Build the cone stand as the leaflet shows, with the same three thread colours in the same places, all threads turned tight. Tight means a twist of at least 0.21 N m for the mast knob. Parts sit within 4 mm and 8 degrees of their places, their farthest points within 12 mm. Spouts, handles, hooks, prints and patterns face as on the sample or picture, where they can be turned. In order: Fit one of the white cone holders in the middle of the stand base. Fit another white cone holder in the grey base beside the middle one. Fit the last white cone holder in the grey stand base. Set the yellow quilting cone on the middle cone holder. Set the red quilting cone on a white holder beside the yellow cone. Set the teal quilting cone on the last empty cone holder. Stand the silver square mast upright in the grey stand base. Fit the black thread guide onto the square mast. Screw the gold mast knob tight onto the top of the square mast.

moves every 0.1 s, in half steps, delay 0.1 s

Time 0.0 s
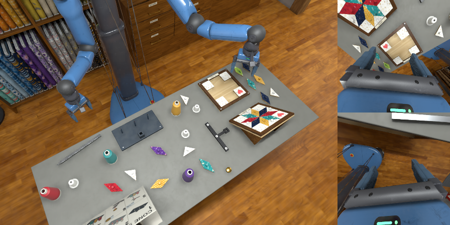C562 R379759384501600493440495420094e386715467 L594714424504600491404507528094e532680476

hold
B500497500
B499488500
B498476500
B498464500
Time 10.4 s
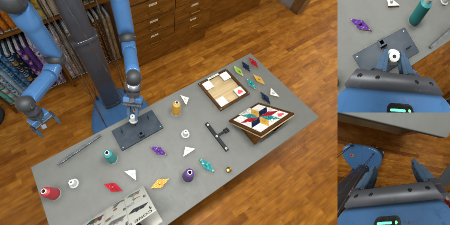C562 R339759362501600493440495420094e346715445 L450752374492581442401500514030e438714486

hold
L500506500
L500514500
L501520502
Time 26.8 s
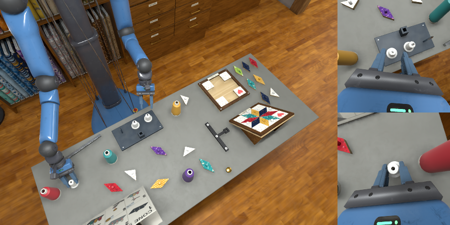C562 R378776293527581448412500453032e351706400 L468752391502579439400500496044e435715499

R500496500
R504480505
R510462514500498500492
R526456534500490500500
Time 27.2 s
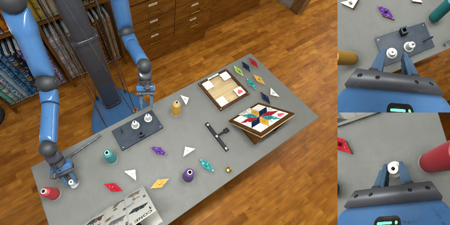C562 R379773294527581448412500452030e351707402 L468752391502579439400500496044e435715499

R543460559499484498500
R554472574499480498500
R556484582500478500500
R555488587500476500500
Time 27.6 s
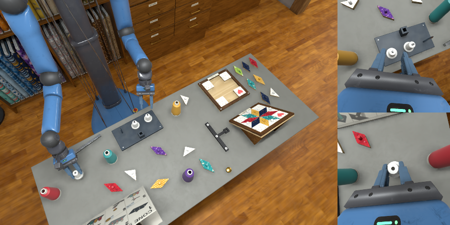C562 R387766305533581451417500444030e351711412 L468752391502579439400500496044e435715499

R553486587500476500500
R549484588500476500500
R548480591502476499500
R547478589501476498500
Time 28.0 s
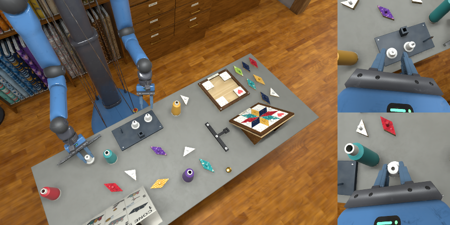C562 R398763324540581458429499430030e350714425 L468752391502579439400500496044e435715499

R550476586499476498500
R558474582500476500500
R564472576502478499500
R570472568502480499500
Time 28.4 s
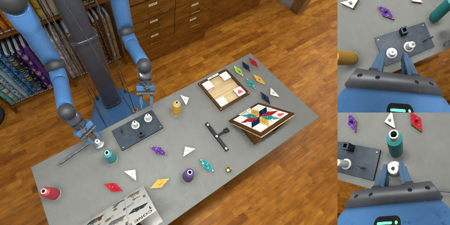C562 R410757344548581465442499418030e347715435 L468752391502579439400500496044e435715499

R573474563500480500500
R574476558500482500500
R570484551502484499500
R552500538501488498500
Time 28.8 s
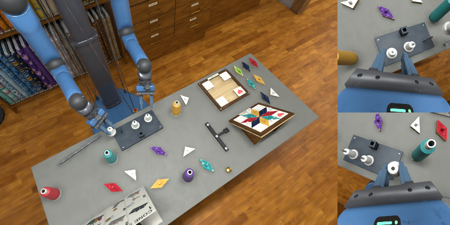C562 R426752358552581473455499411030e347715436 L468752391502579439400500496044e435715499

R532514525499492498500
R516512512
hold
hold
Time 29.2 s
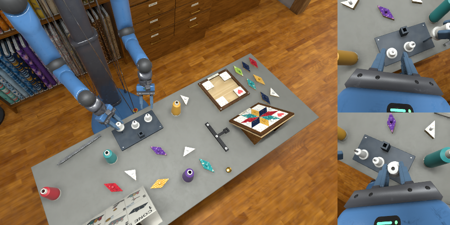C562 R434753364554581476461499408030e348715436 L468752391502579439400500496044e435715499

hold
R498506501
R496516501
R496526501
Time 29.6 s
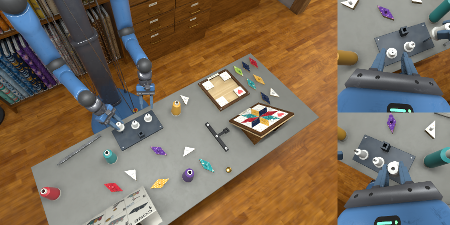C562 R434754364554581476461499408030e348715436 L468752391502579439400500496044e435715499

R498532501
R498538501
R498542501
R500540500
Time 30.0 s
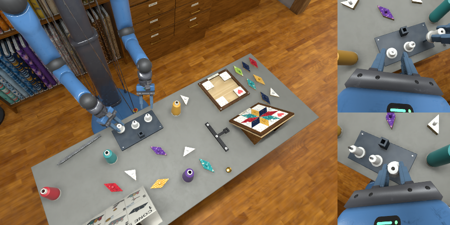C562 R434761364554581477461499408030e348715436 L468752391502579439400500496044e435715499

R500538500
R500532500
R498526501
R498520501
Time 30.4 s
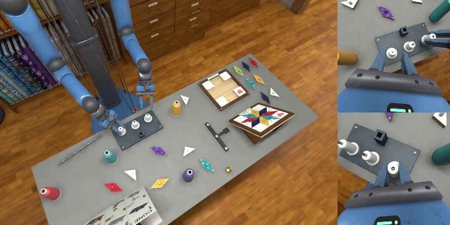C562 R434769364554581476461499408030e348715436 L468752391502579439400500496044e435715499

R500514500
R500506500
hold
hold
R498502501501500502514 L500500500500500500530
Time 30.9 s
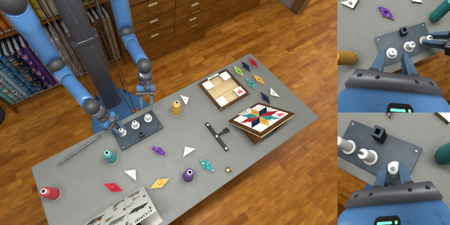C562 R434772364554581476461499408030e348715436 L468752391502579439400500496044e435715499

hold
R500502500500500500500
hold
hold
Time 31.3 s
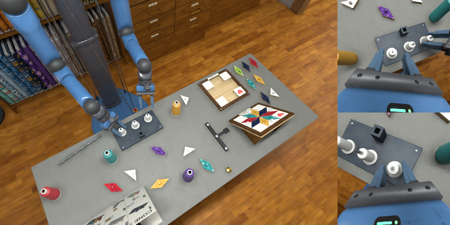C562 R433773364554581476461499408044e348715436 L468752391502579439400500496059e435715499

L500498500
hold
hold
R496488501 L513496503502498499500
R491466505 L537488506502492499500
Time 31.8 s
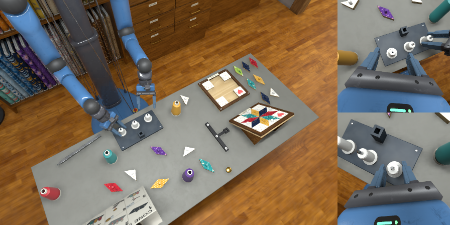C562 R433772364554581476461499408044e348715436 L469751391502580439400500496074e435715499

R482448501500502500500 L563480512502486499500
R466436491500506500500 L585474514504482501500
R451440472500512500500 L598472517504480501500
R437458453500520500500 L602476518504478501500
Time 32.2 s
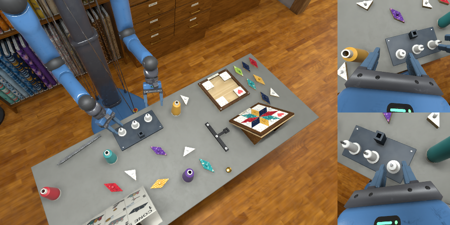C562 R429762363553581475459499409044e345715438 L481748393508581441401500487074e437715495

R431470444500522500500 L603482519504480501500
R431474446500522500500 L597488521504484499500
R442478454500520500500 L578500518504488499500
R457484464500514500500 L549518513502492499500
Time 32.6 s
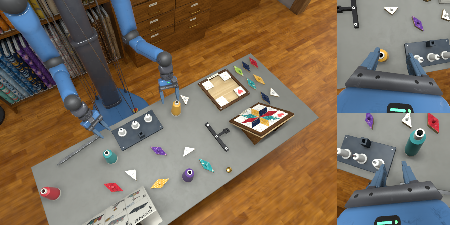C562 R413754351549581467443500418044e345715440 L506744398516583446404500472074e445714487

R473488478498508501500 L525522508
R489494491 L509510504500498500500
hold
R500500500
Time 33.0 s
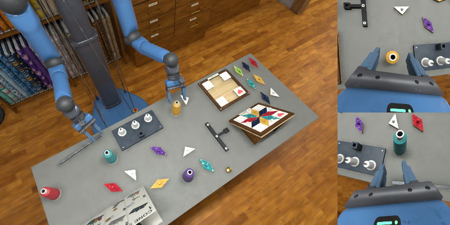C562 R408752347547581464439500421044e345715440 L511747399517583447405500469074e446714487

hold
hold
L498514501
L498530501
L498540501
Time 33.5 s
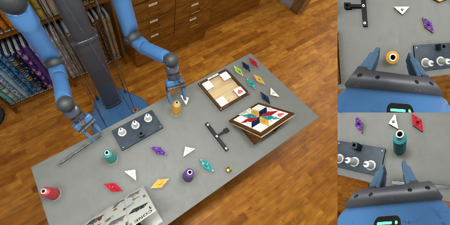C562 R408752347547581464439499421044e345715440 L511748399517583447405500469074e446714487

L498544501
L500542500
L500536500
L500528500
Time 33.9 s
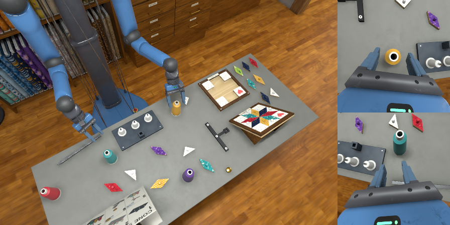C562 R408752347547581464439499421044e345715440 L511758399517583447405500469074e445714488

L500520500
hold
hold
hold
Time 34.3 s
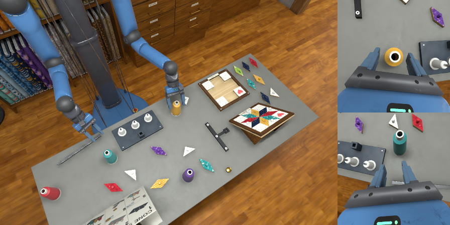C562 R408752347547581464439499421044e345715440 L511762399517583447405500469074e445714488

L499500502502500499493
hold
L500500500500500500500
L500500500500500500493
